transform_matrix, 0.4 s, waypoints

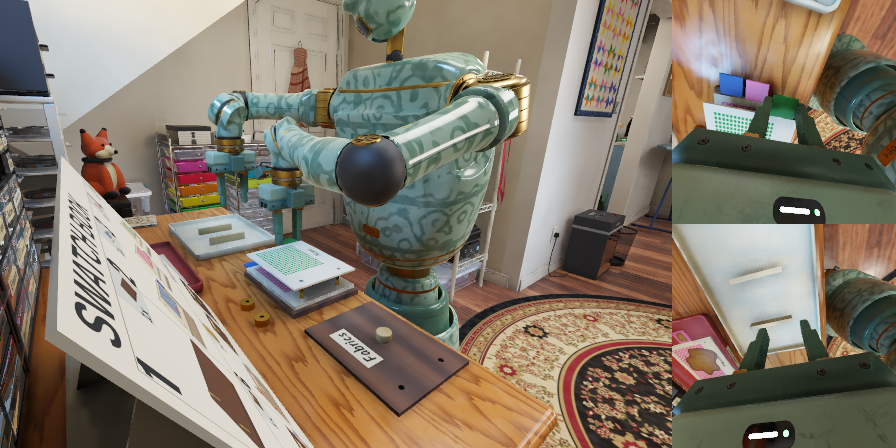R 405 -256 109, 0 0 -100, -100 -1 0, 44. L 370 -44 61, 1 0 -100, -100 -2 -1, 33. Base. Camera 714 567 317, -59 -75 -31, -79 61 2
right matrix: 0.008 -1.000 0.000 0.405 -1.000 -0.008 -0.001 -0.256 0.001 0.000 -1.000 0.109; gripper: 0.044
left matrix: 0.015 -1.000 0.006 0.370 -1.000 -0.015 -0.003 -0.044 0.003 -0.006 -1.000 0.061; gripper: 0.033
base: 0.000 0.000 0.000

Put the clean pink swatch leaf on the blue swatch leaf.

right matrix: 0.008 -1.000 0.000 0.405 -1.000 -0.008 -0.002 -0.256 0.001 0.000 -1.000 0.109
left matrix: 0.012 -1.000 0.009 0.369 -1.000 -0.012 -0.006 -0.045 0.007 -0.009 -1.000 0.058; gripper: 0.000
